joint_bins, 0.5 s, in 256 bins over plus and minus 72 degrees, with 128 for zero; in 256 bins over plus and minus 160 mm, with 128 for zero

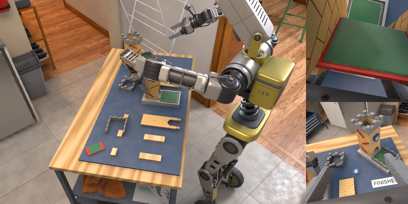R joints 106 49 -93 122 -124 54 60, 514 -81 299, 76 41 -51, 47 -88 0, 95. L joints 99 24 -124 58 -42 88 -130, 490 175 93, -42 -23 -88, -47 89 0, 81. Torso joints 480. Base. Camera -192 1007 1001, 44 -57 -69, -79 -61 0

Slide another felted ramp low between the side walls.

128 128 128 128 128 128 128 220 128 129 128 132 127 125 130 220 128 128 128 128
